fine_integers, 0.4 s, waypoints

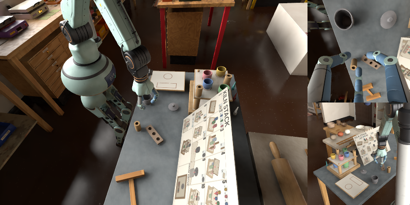R 384 -253 128, 0 0 -100, 76 -65 0, 46, tips 0 -30 147, 27 15 147, -27 16 147. Base. Camera 559 -726 705, -18 62 -76, 98 18 -9
38360,-25284,12797,-28506,-13174,-32,4565,0,-3039,14702,2668,1529,14655,-2706,1580,14698,0,0,0

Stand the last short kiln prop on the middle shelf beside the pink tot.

34195,-33242,9328,-28544,-13189,23,4533,0,-3047,14700,2589,1492,14645,-2630,1537,14689,14,-25,0
